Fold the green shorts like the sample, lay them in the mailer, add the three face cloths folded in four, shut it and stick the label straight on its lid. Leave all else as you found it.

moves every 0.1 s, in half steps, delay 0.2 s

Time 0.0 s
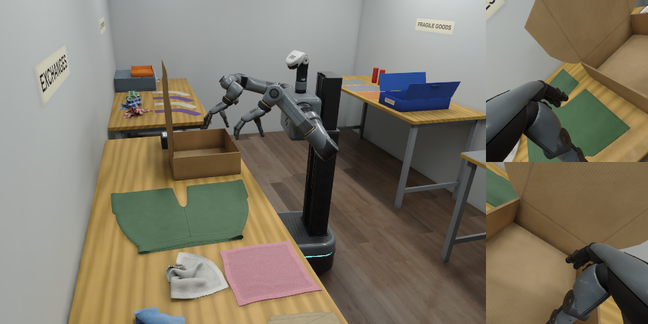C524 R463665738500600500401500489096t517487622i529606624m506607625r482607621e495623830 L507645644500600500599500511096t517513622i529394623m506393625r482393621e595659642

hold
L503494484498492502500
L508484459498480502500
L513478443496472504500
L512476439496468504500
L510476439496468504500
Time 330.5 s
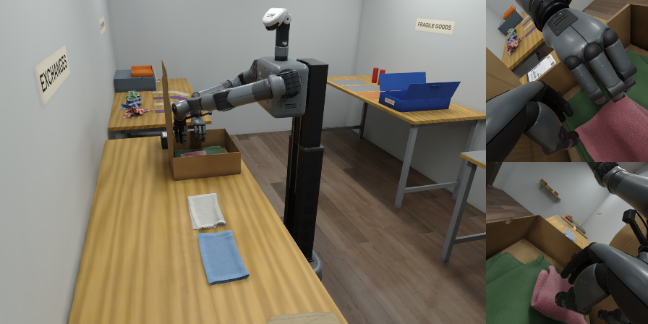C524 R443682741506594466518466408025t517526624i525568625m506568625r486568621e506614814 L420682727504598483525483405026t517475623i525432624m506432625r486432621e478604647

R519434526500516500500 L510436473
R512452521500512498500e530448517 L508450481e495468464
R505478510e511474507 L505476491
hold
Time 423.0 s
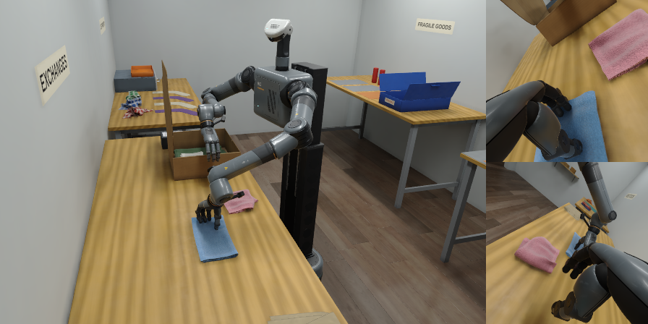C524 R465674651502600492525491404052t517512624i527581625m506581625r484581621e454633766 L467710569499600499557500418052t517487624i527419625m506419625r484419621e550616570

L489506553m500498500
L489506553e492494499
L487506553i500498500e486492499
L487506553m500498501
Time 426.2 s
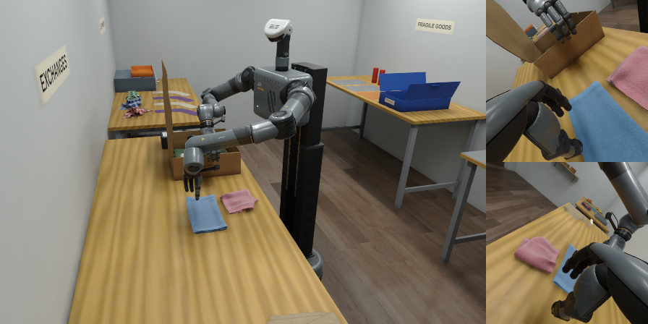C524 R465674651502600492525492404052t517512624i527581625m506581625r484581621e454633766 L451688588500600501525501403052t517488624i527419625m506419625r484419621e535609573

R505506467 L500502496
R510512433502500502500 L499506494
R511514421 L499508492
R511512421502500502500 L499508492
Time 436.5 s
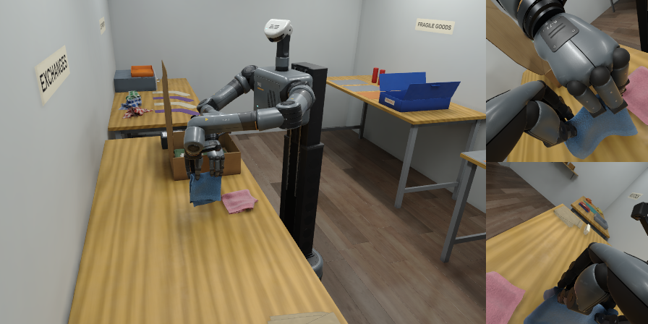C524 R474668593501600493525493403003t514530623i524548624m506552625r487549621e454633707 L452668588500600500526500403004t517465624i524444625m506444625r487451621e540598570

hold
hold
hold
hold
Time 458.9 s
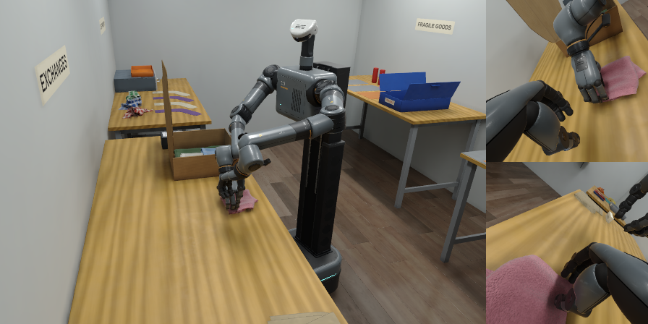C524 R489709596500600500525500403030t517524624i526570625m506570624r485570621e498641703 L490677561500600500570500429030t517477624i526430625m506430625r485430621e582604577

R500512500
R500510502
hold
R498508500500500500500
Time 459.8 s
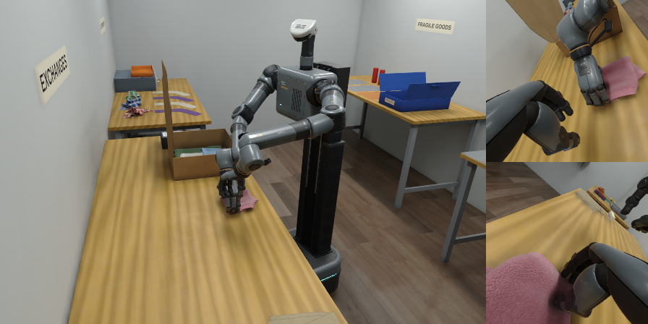C524 R489711596500600500525500403027t517524624i525568625m506568625r486568621e499641702 L490677561500600500570500429030t517477624i526430625m506430625r485430621e582604577

Rt500506500i500495500m500495500r500495500
Rt500501500i500495500m500495500r500495500
Rt500500499i500495500m500495500r500495500
Ri499495500m500495500r500495500
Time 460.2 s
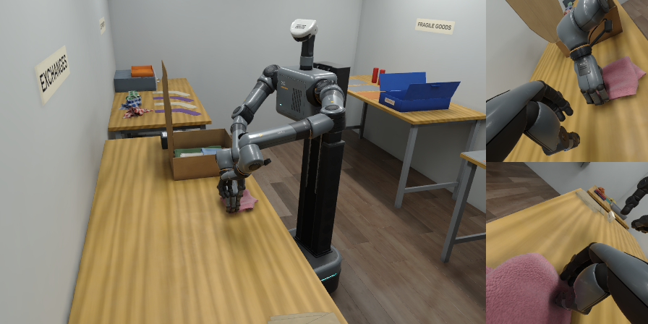C524 R489711596500600500525500403019t517527624i525563625m506562625r486562621e499641702 L490677561500600500570500429030t517477624i526430625m506430625r485430621e582604577

Ri499494500m500495500r500495500
Ri499494500m500495500r500495500
Ri499494500m500495500r500495500
R498508504i499493499m500495500r500495500 L498500500
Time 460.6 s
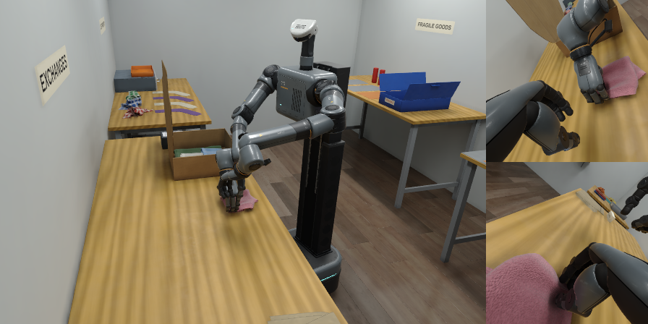C524 R489711596500600500526500403015t517525623i524557625m506556625r487556621e499641702 L490677561500600500570500429030t517477624i526430625m506430625r485430621e582604577

Ri499493499m500495500r500495500
Ri499494499m500494500r500495500
Rt501509499i500494498m500498499
Rt502523494i499488495m500495497
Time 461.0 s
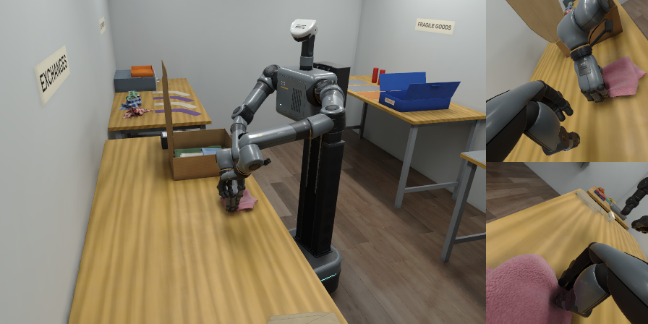C524 R489711596500600500526500403009t516525623i524551625m506550625r487549621e499641703 L490677561500600500570500429030t517477624i526430625m506430625r485430621e582604577

Rt504535487i498481491m500492494
Rt505536485i498480490m500490494
Rm500490495
Rt505534485m500490495 L500502498
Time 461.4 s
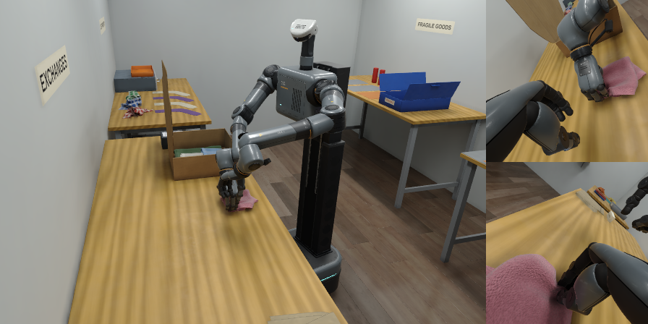C524 R489711596500600500525500403001t516531623i524548624m506549624r487548621e499641703 L490676562500600500570500429030t517477624i526430625m506430625r485430621e582604577

Rt505534485i498480489m500489495
Rt505535485
R498508500
Rm500489494
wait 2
R497488506
R495470513
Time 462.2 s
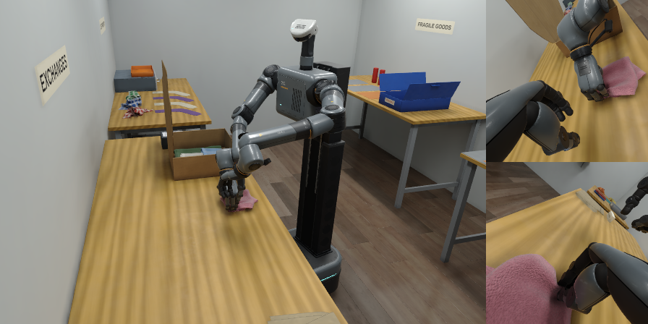C524 R489711596500600500525500403000t516532623i524548624m506548625r487548621e499641703 L490677562500600500570500429030t517477624i526430625m506430625r485430621e582604577

R493460515
R496454516
R492454525e471492531 L500498502
R489456531
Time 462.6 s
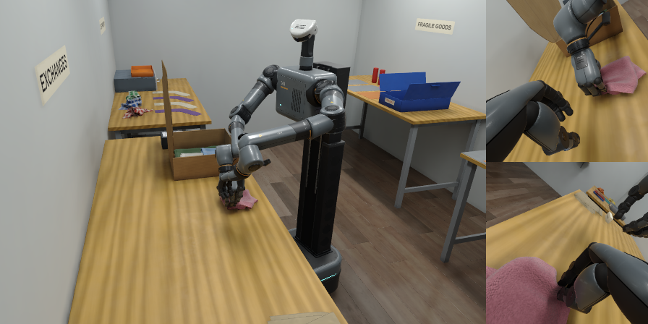C524 R488704598500600500525500403000t516533623i524548624m506548625r487548621e494641708 L490677561500600500570500429030t517477624i526430625m506430625r485430621e582604577

R487460533
R487460533
R487458533
R489462535
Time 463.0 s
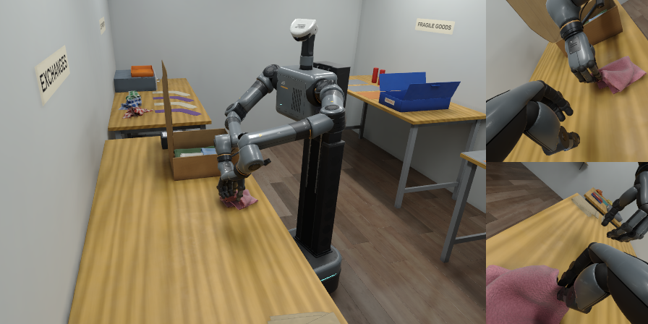C524 R486694605500600500525500403000t516533623i524548624m506548625r487548621e488640717 L490677561500600500570500429030t517477624i526430625m506430625r485430621e582604578

R488470539498500498500
R486480545494500499500
R484486548494500497500
R484486548494500497500
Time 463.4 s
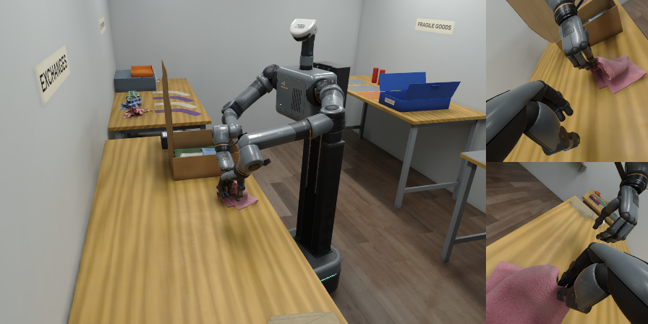C524 R483687613500600498525498403000t516533623i524548624m506548625r487548621e484641727 L490677561500600500570500429030t517477624i526430625m506430625r485430621e582604578

R486486547494500497500 L502500500
R488486543494500499500
R492492527
hold
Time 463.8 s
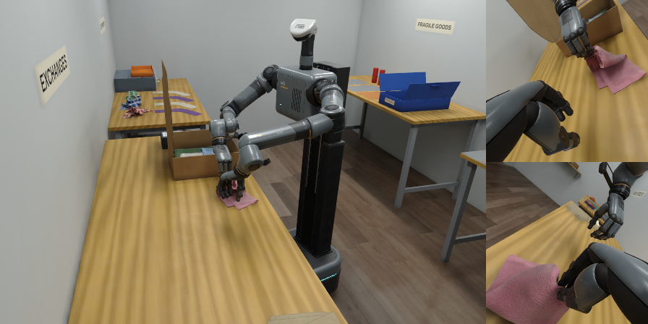C524 R480684624502600493525492403000t516533623i524549624m506548625r487548621e482643739 L490677561500600500570500429030t517477624i526430625m506430625r485430621e582604577

R500500500
hold
hold
hold
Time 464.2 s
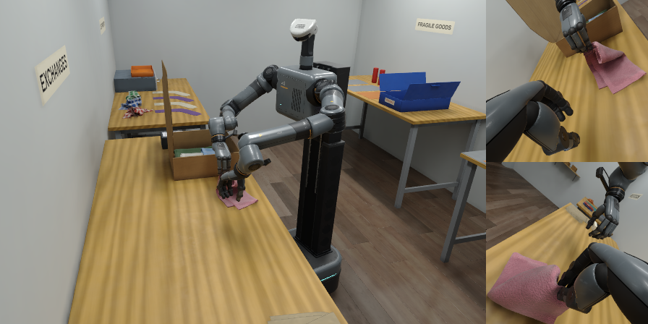C524 R480683626502600492525492404000t516533623i524549624m506548625r487548621e482643740 L490677561500600500570500429030t517477624i526430625m506430625r485430621e582604577

R498500502
hold
R498500502
hold
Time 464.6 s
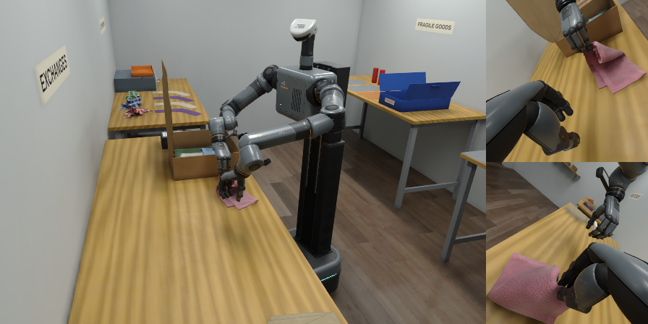C524 R479683626502600492525492404000t516533623i524549624m506548625r487548621e482643740 L490677561500600500570500429030t517477624i526430625m506430625r485430621e582604577

L498500500
hold
R498502504498500498500 L501502508500494500500
R495502509 L504506522500480500500
R491502513 L507510531500472500500
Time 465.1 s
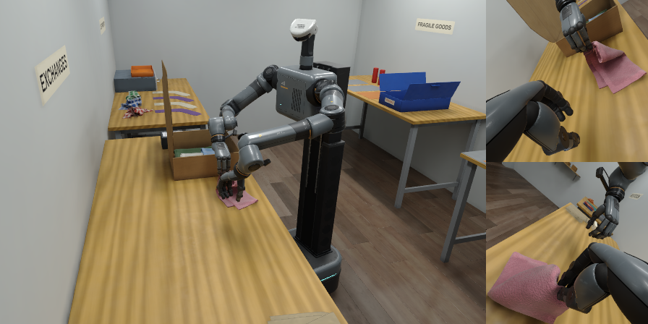C524 R479683626502600492525491404000t516533623i524549624m506548625r487548621e482643741 L490677561500600500571500429030t517477624i526430625m506430625r485430621e583603577

R493502515498500500500 L509510533500470500500
R493504515 L509512533500470500500
R491504513498500500500 L507512533500470500500
R489504513498500498500 L507512533500470500500
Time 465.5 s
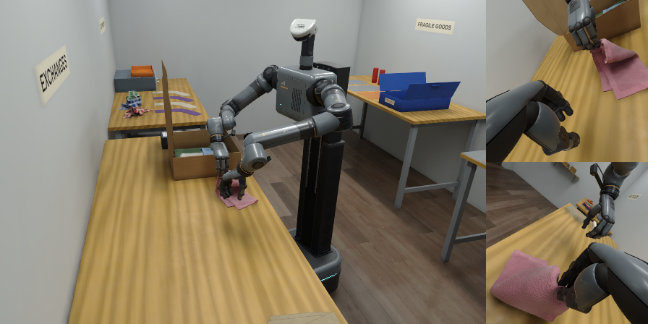C524 R478684629503599490525490404000t516533623i524549624m506548625r487548621e482643744 L492679568500600500584500446030t517477624i526430625m506430625r485430621e591600576

R491504515498500498500 L507512533500468500500
R493504515498500500500 L507512533500468500500
R491502513498500500500 L507510533500470500500
R491502513496500498500 L507510531500470500500
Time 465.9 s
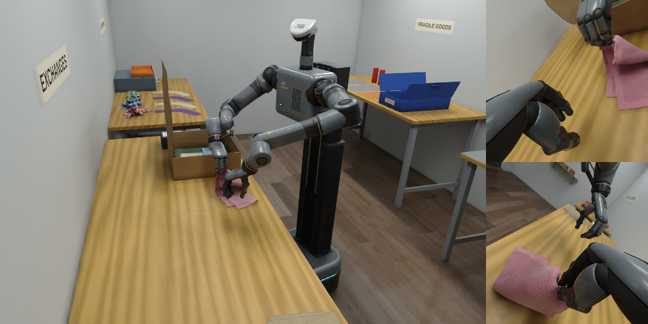C524 R476685632503599489525488404000t516533623i524549624m506548625r487548621e483643747 L493682575500600500594500467030t517477624i526430625m506430625r485430621e597596576

R491504513 L505512532500470500500
R491506515 L507516533500470500500
R491506513 L509520531500468500500
R493508513498500500500 L507522530500468502500
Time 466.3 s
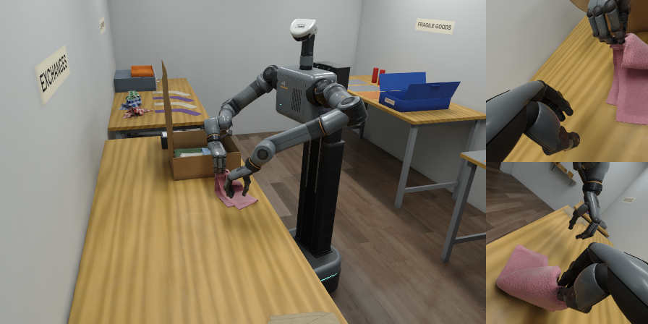C524 R474686635504599487525486404000t516533623i524549624m506548625r487548621e483644750 L495684582501600500599499489030t517477624i526430625m506430625r485430621e600597577

R491510513 L507522530500468502500
R491510513 L507522530498468500500
R491510513498500500500 L507522530498468500500e498530502
R489510513 L507522530500468502500e500534504
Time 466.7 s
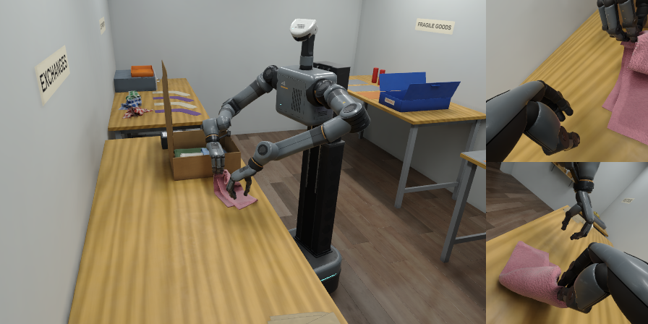C524 R472687638504599486525485404000t516533623i524549624m506548625r487548621e483644753 L497689589500600500599500513030t517477624i526430625m506430625r485430621e603605577

R489508513498500498500 L507522530500468502500e494536505
R491508513 L507522530500468500500e492536505
R491510513 L507524530500468500500e491542507
R491510513498500500500 L507524530500468500500
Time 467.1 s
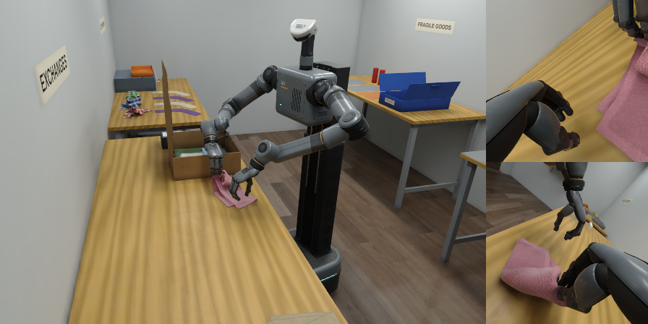C524 R470690640504599484525484405000t516533623i524549624m506548625r487548621e484644756 L498694596500600500593500537030t517477624i526430625m506430625r485430621e602613578

R491510513 L509522529500470500500
R495506511 L506516524500476500500
R498502504 L503508512
R500500500
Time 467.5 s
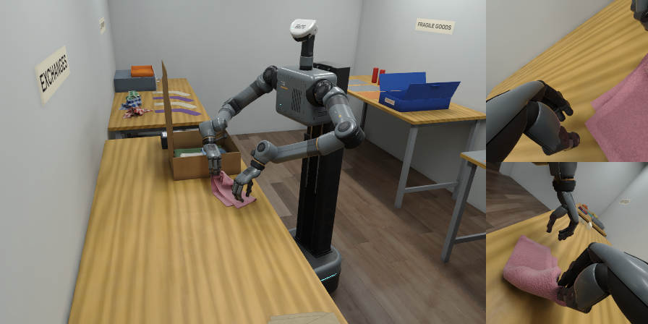C524 R468692643504598483525483405000t516533623i524549624m506548625r487548621e485645758 L500699602500600500582500558030t517477624i526430625m506430625r485430621e599622580

hold
hold
hold
hold
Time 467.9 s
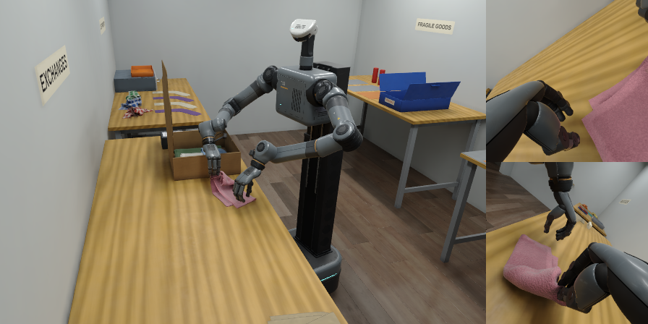C524 R468692643504599483525483405000t516533623i524549624m506548625r487548621e485644758 L500699603500600500580500560030t517477624i526430625m506430625r485430621e599622580

L498500502
hold
hold
L500500502
hold
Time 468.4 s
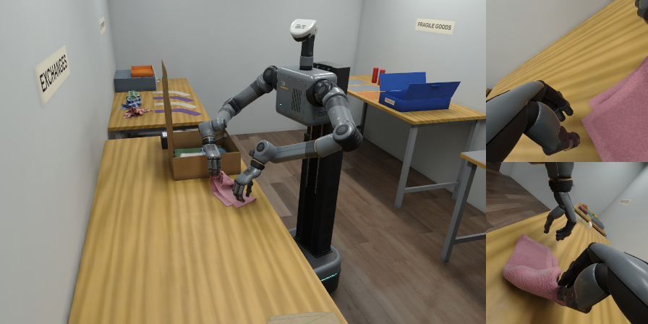C524 R468692643504599483525483405000t516533623i524549624m506548625r487548621e484644758 L500699603500600500580500560030t517477624i526430625m506430625r485430621e599622580

L500504502
L499518510
L498534518
L498540522
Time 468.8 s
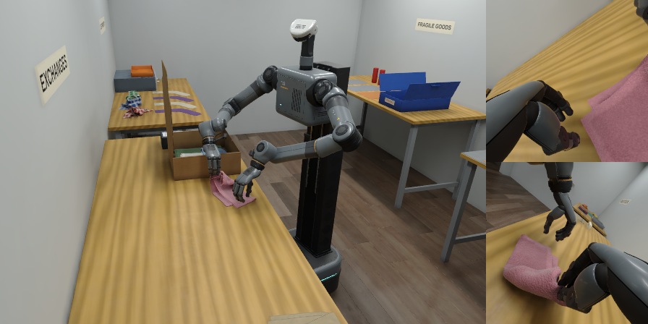C524 R468692643504599483525483405000t516533623i524549624m506548625r487548621e484644758 L500701604500600500580500560030t517477624i526430625m506430625r485430621e598624581

L498540520
L499530514
L501518506
L500512500
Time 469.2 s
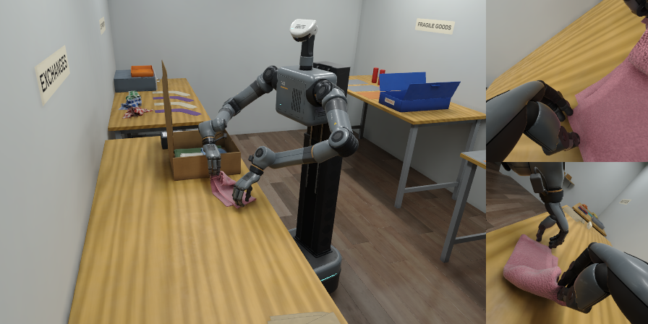C524 R468692643504599483525483405000t516533623i524549624m506548625r487548621e484645758 L499709608500600500580500560030t517477624i526430625m506430625r485430621e596630583

L500512498
hold
L502508500
hold
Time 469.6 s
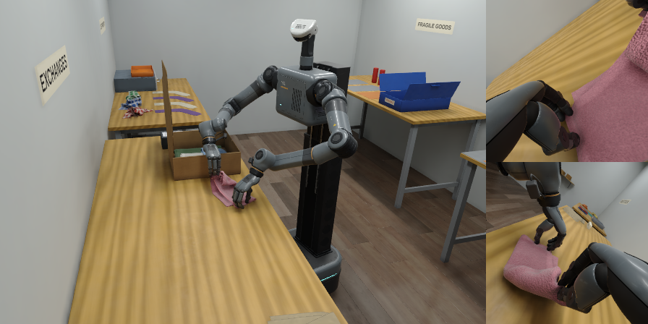C524 R468692644504598483525483405000t516533623i524549624m506548625r487548621e484644758 L499711608499600500580501560030t517477624i526430625m506430624r485430621e596631584

Lt500499499i500500499
hold
R498500500 L500508500t500496500i500503500m500502500r500503500
Lm500504500r500506500
Lt500496500i500503500m500504500
Lt500495500i500505500m500504500r501506500
Lt500495500m500504500r501506500
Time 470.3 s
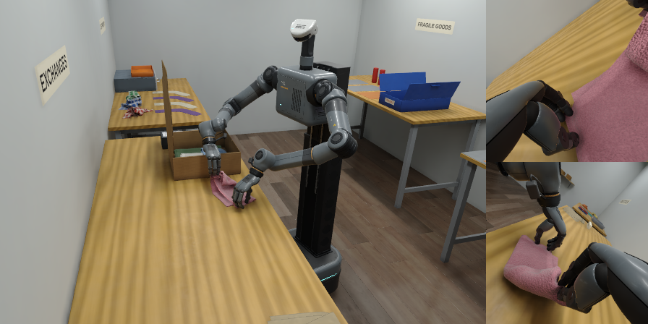C524 R468692644504598483525483405000t516533623i524549624m506548625r487548621e484644758 L499711608499600500580501560026t517475624i525432625m506433624r486434621e596631584

R500500498 Li500504500m500504500r501506500
Lt501495500i500505500m500504500r501506500
Lt501494500i500505500m500504500r501506500
Lt501494500i500505500m500504501r501506500
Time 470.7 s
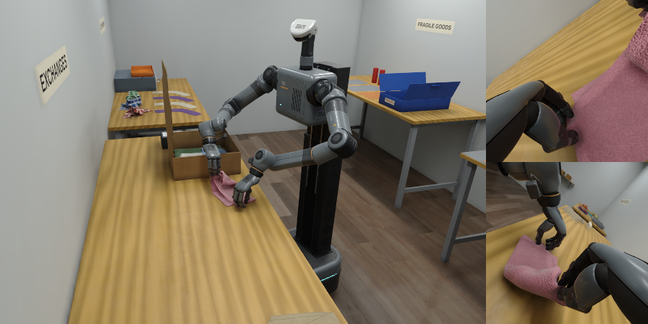C524 R468692643504598483525483405000t516533623i524549624m506548625r487548621e484644758 L499711608499600500580501560018t516472624i525436625m506438624r486441621e596631584

Lt500494500i499506500m500504501r501506499
Lt500493500i499506500m500505500r501506499
Lt500493500i499506500m500506500
Lt500492499i499507499m500506499
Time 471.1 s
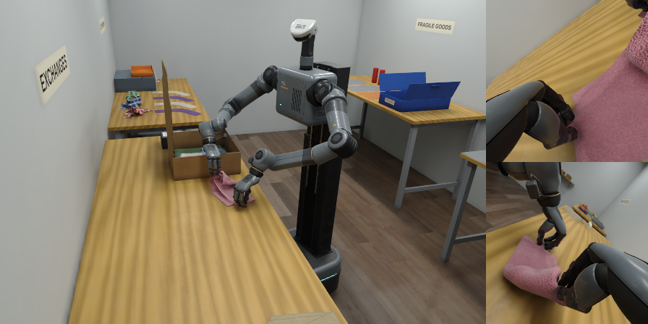C524 R468692643504598483525483405000t516533623i524549624m506548625r487548621e484644758 L499711608499600500580501560007t517466624i525442625m506443625r487449621e596631584

Lt500496499i499508499m500506500
Li500503499m500507499
Lt501487496i499508497m500503498
Lt503473491i499514494m500506496
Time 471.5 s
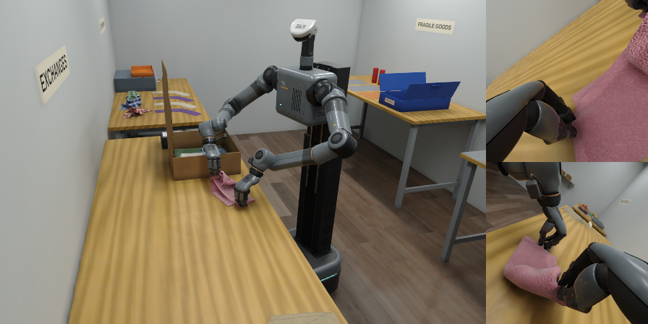C524 R468692643504598483525483405000t516533623i524549624m506548625r487548621e484644758 L499710608499600500580501560002t516465625i524445626m506447626r487452621e596631584

Lt505461483i498520491m500510494
Lt506458480i498521489m500512494
Li498522489
hold
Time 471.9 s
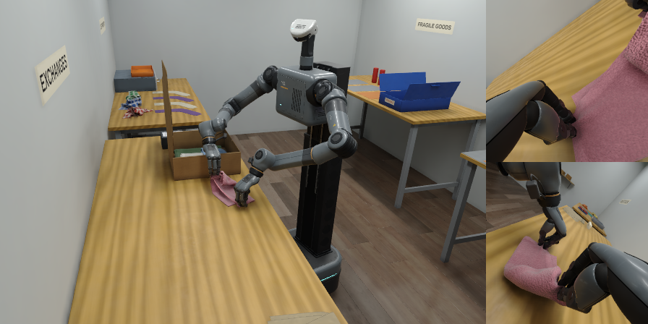C524 R468692643504598483525483405000t516533623i524549624m506548625r487548621e484644758 L499711609499600500580500560000t516463625i524447626m506447625r487452621e596631584

hold
L500492498500502498500
L496476500500504498500e495482492
R500500500 L490464501500504500500e495476490
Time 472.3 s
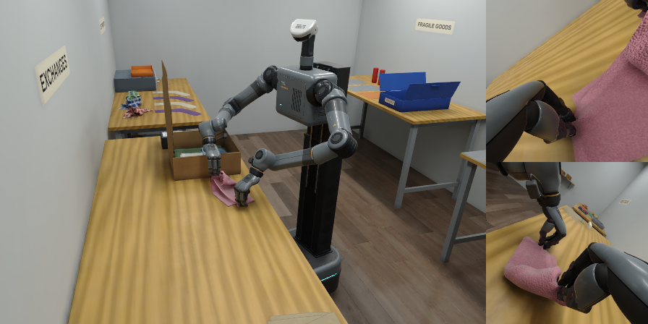C524 R468692643504598483525483405000t516533623i524549624m506548625r487548621e484645758 L499710609500600500581500559000t516462625i524446626m506447626r487452621e596631584

R500500502 L490464501500504500500e493480493
L484474503500506500500
L476486504500508500500
L470492505500510500500
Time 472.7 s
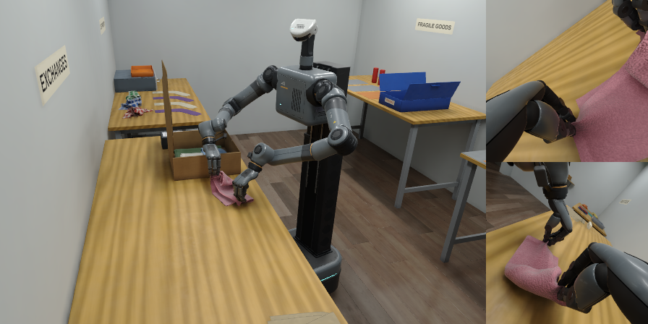C524 R468692644504598483525483405000t516533623i524549624m506548625r487548621e485644758 L497703609500600500583500556000t516462625i524446626m506447626r487452621e595627582

L470496505500510500500
L476508504500508500500
R502500500 L484520501
L488524503500504500500
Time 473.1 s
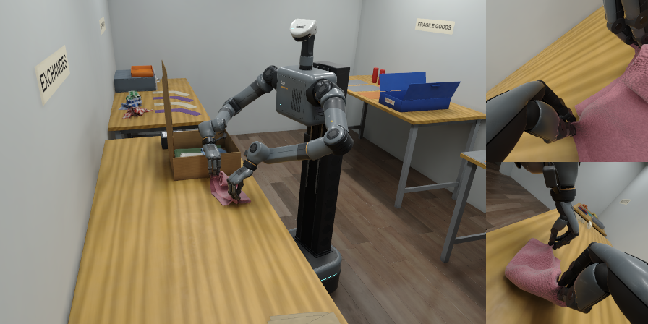C524 R468692643504599483525483405000t516533623i524549624m506548625r487548621e485644758 L491703610500600500586500550000t516462625i524446626m506447626r487452621e590627582

L490524501500504500500
L492514501
L498504502500502502500
hold
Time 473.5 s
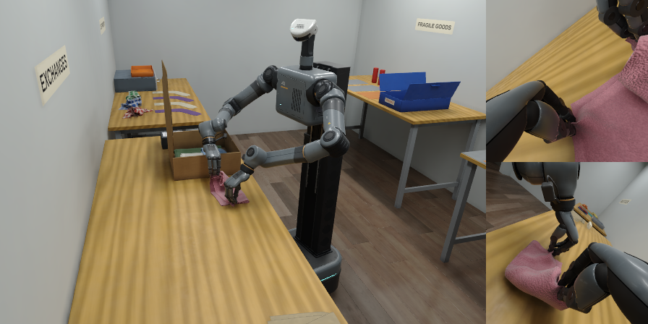C524 R468692643504599483525483405000t516533623i524549624m506548625r487548621e485644758 L488707610500600500587500548000t516462625i524446626m506447626r487452621e588630584

L502500500500500500500
hold
hold
L496504500500508500500
L494506503500516500500
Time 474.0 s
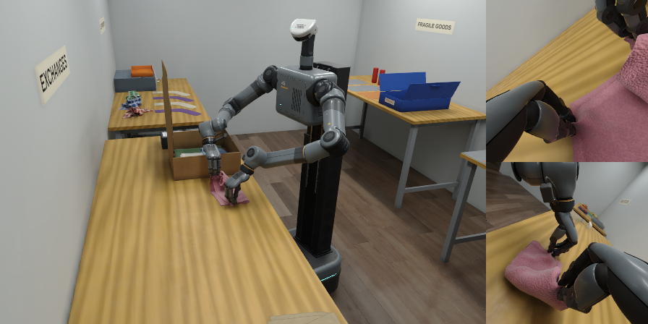C524 R468692643504599483525483405000t516533623i524549624m506548625r487548621e485644758 L488707610500600500588500548000t516462625i524446626m506447626r487452621e588630584

L496508504500518500500
L498508504500516500500
L498506502500510500500
hold
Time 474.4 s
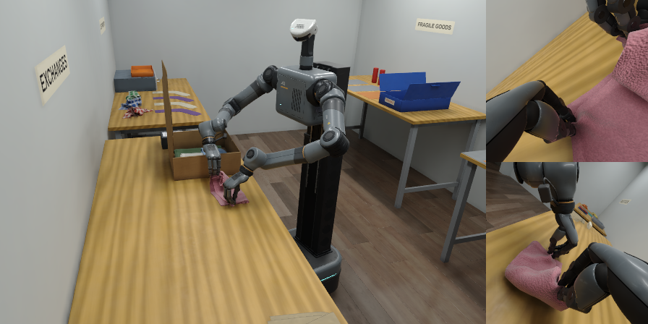C524 R468692643504599483525483405000t516533623i524549624m506548625r487548621e485644758 L487709611500600500592500538000t516462625i524446626m506447626r487452621e588629584

hold
L498502500t506462481
L494502501500502500500t504473487i499515493m500506495r500495501
L492500501t502496496i500498498m500492499r499486501
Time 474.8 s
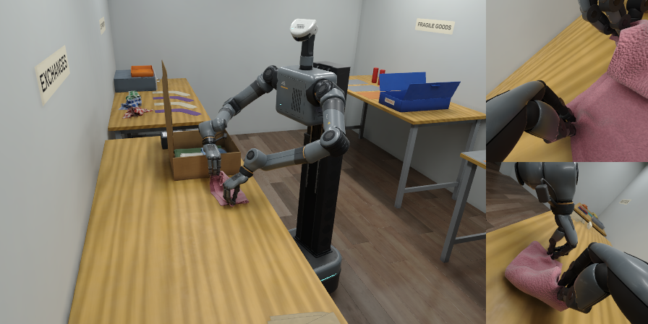C524 R468692643504599483525483405000t516533623i524549624m506548625r487548621e485644758 L487709611500600500593500536000t516462625i524446626m506447626r487452621e588629584

R498500500 L492502499500502500500t501513499i501487499m500486499r498483501
L492500499t501516500i502483500m500487499r498483500
L492500499500502500500t500517501i501484500m500490500r499491499
L492500499500502500500t500512500i501489499r500495499e492492497
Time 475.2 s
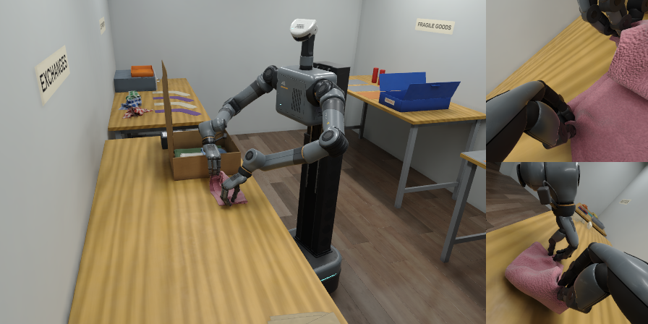C524 R468692643504599483525483405000t516533623i524549624m506548625r487548621e485644758 L485709611500600500594500534019t517470623i525435625m506434624r486435622e587630584

L494500499500502500500t500508499i500496499m500498500r500498500
L496500496i500502500
L494498499500502500500t500498500i500504501
L492492499500504500500t500495501
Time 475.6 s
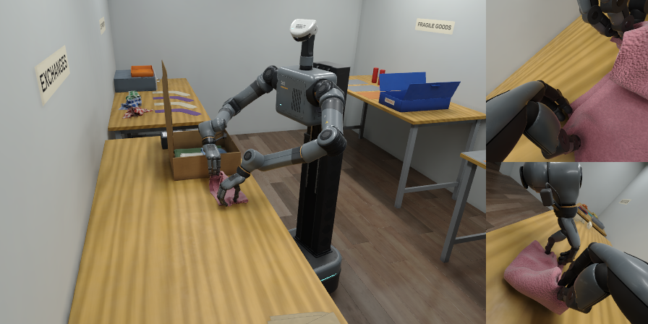C524 R468692643504599483525483405000t516533623i524549624m506548625r487548621e485644758 L484709611500600500594500533038t517482623i526426624m506430624r485430621e585629583

L490484499500504500500i500502500
L490482499500504500500t500497500
L490482499500504500500t500498500
L494488499
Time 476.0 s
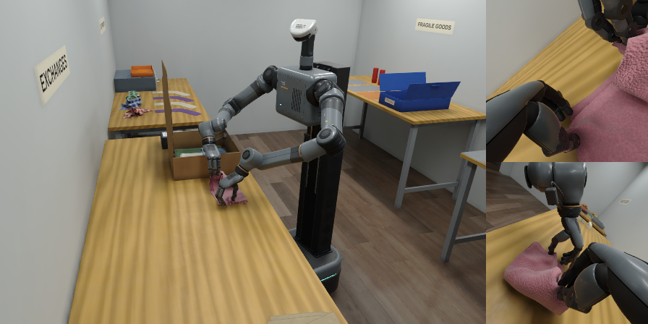C524 R468692643504599483525483405000t516533623i524549624m506548625r487548621e485644758 L482707610500600500595500530031t517478624i526430625m506430624r485430621e584627583

hold
hold
hold
hold
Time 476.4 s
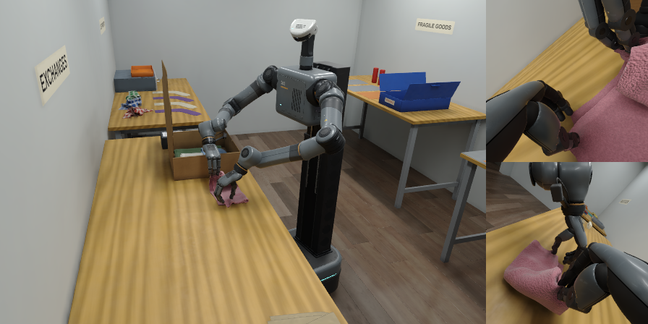C524 R468692643504599483525483405000t516533623i524549624m506548625r487548621e485644758 L481705610500600500596500529030t517476623i526430625m506430624r485430621e584626583

hold
L510500495500490500500t500499500r500503500
L519502488500480500500t500494499i500503500m500501500
R502498500 L523502488500476500500t500498500i500502500m500502500r500502500
L521500488500476502500t500496500i500502500
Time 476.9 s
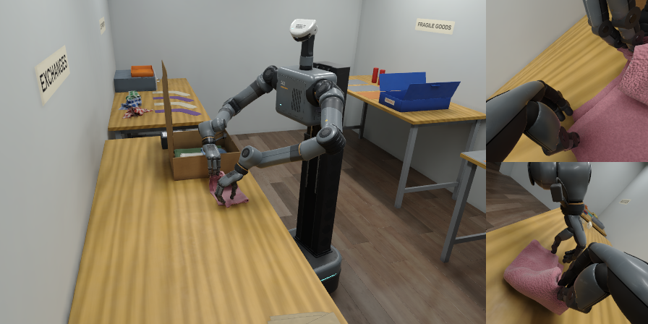C524 R468692643504598483525483405000t516533623i524549624m506548625r487548621e485644758 L483706609500600500593500536028t517475623i526431625m506430624r486432621e585627583

L523502488500476500500t501489497i500506498m500503499
L521502490500478500500t500499500i500501500m500501500
L512500495500486500500t499504501i500499501
Lt499507502
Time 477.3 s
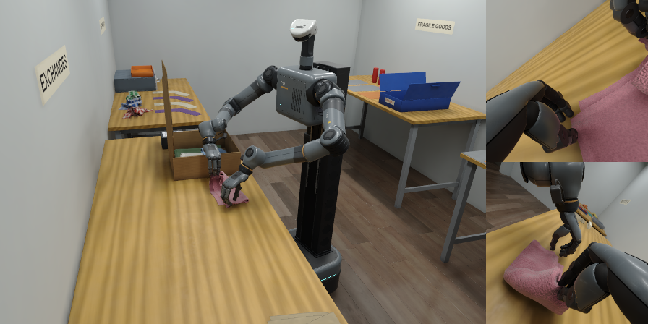C524 R468692643504599483525483405000t516533623i524549624m506548625r487548621e485644758 L488706606500600500585500552016t518467622i525435624m506433624r486432621e589629583

hold
hold
L500510500
L500520500
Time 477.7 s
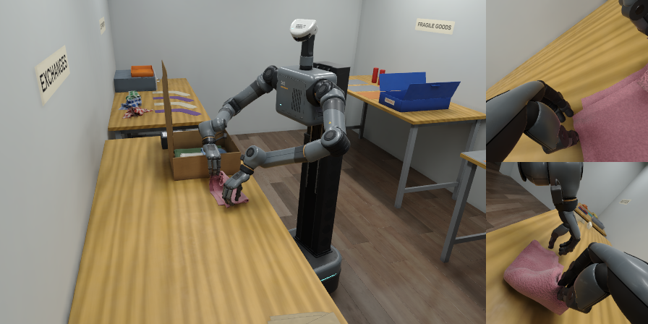C524 R468692643504599483525483405000t516533623i524549624m506548625r487548621e485644758 L488706606500600500584500554024t517474624i525433625m506432624r486432621e589629583

L502522500
L500516500
L500512500
L500512500e496500500
